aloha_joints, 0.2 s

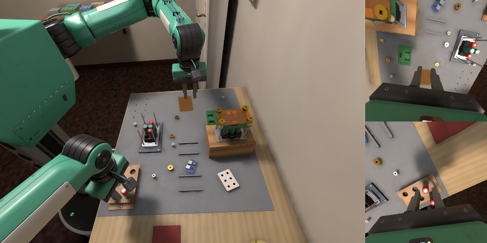R joints 96 44 -105 126 -93 79 86, 448 -156 78, 0 0 -100, -6 -100 0, 31. L joints 102 43 -99 102 98 -87 -17, 586 203 169, -1 0 -100, -97 -26 1, 23. Torso joints 577. Base. Camera 707 -286 592, -21 63 -75, 97 24 -7
[1.774, 0.748, -1.725, 1.781, 1.716, -1.524, -0.291, 0.21, 1.675, 0.762, -1.831, 2.194, -1.625, 1.376, 1.492, 0.28, 0.577, 0.000, 0.000, 0.000]

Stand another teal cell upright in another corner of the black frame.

[1.774, 0.748, -1.725, 1.781, 1.716, -1.524, -0.291, 0.21, 1.659, 0.761, -1.839, 2.192, -1.647, 1.366, 1.495, 0.28, 0.577, 0.000, 0.000, 0.000]
